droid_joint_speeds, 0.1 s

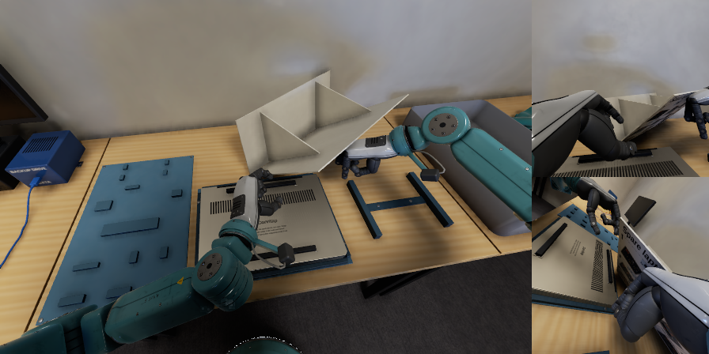R joints 60 46 -47 90 92 -65 -44, 550 -188 98, 4 13 -99, 31 94 14, 0, tips 21 44 80, 17 48 124, 6 44 75. L joints 26 20 -63 128 -45 -71 100, 467 0 141, 64 -51 -58, -77 -40 -49, 25, tips 15 -19 124, 15 -74 125, 6 -43 74. Torso joints 225. Base. Camera 179 3 529, 63 3 -77, 4 -100 0

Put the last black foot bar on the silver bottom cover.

[0.00, 0.00, 0.00, 0.00, 0.00, 0.00, 0.00, 1.00, 0.000, 0.000, 0.000, 0.000, 0.000, 0.000, 0.000, 0.000, 0.000, -0.03, -0.49, -0.32, -0.34, -0.97, -0.20, -0.06, 0.74, 0.000, 0.000, 0.000, 0.000, 0.000, 0.000, 0.000, 0.000, 0.000, 0.000, 0.000, 0.000, 0.00]
